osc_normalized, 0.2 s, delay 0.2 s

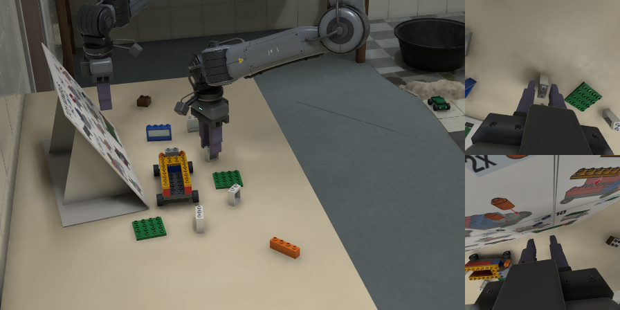R 268 -241 137, 0 0 -100, -69 -73 0, 29. L 177 6 41, 0 1 -100, 37 93 1, 29. Base. Camera 1465 940 925, -72 -49 -50, -55 84 -3

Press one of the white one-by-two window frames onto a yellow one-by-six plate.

[0.000, 0.000, 0.000, 0.000, 0.000, 0.000, 0.38, 0.003, 0.000, -0.005, 0.000, 0.000, 0.000, 0.99, 0.000, 0.000, 0.000]
